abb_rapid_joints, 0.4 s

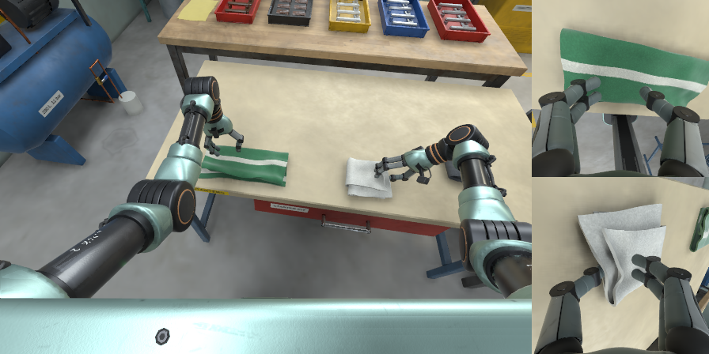R joints 30 31 49 60 -91 -101, 547 -393 837, 9 55 -83, 14 82 56, 32, tips 0 -26 146, 12 24 146, -12 24 146. L joints 43 -8 53 2 -97 96, 624 130 877, -2 -13 -99, 0 -99 13, 54, tips 0 36 145, 12 -35 146, -12 -35 147. Torso joints 762. Base. Head 0 58. Camera 123 -1 1509, 53 0 -85, 0 -100 0
T_ROB_R: MoveAbsJ [30.4,31.2,49.5,60.1,-91.3,-101.4], vmax, fine, tool0;
T_ROB_R: g_MoveTo 32.1;
T_ROB_R: Set_thumb [0.0,-25.6,145.6];
T_ROB_R: Set_index [11.5,23.7,146.4];
T_ROB_R: Set_middle [-11.5,23.5,146.5];
T_ROB_L: MoveAbsJ [43.5,-8.2,53.4,1.9,-97.3,96.0], vmax, fine, tool0;
T_ROB_L: g_MoveTo 54.0;
T_ROB_L: Set_thumb [0.0,36.1,145.4];
T_ROB_L: Set_index [11.5,-35.2,146.2];
T_ROB_L: Set_middle [-11.5,-34.9,146.5];
Set_torso [761.9];
Set_base [0.0,0.0,0.0];
Set_head [0.1,58.0];

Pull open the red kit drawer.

T_ROB_R: MoveAbsJ [29.6,35.0,52.3,63.0,-93.5,-99.6], vmax, fine, tool0;
T_ROB_R: g_MoveTo 30.3;
T_ROB_R: Set_thumb [0.0,-23.8,145.7];
T_ROB_R: Set_index [11.5,23.2,146.5];
T_ROB_R: Set_middle [-11.5,23.2,146.4];
T_ROB_L: MoveAbsJ [43.4,-8.2,53.6,1.9,-97.4,96.0], vmax, fine, tool0;
T_ROB_L: g_MoveTo 54.1;
T_ROB_L: Set_thumb [0.0,36.3,145.4];
T_ROB_L: Set_index [11.5,-35.5,146.1];
T_ROB_L: Set_middle [-11.5,-34.5,146.5];
Set_base [0.1,-0.1,0.0];
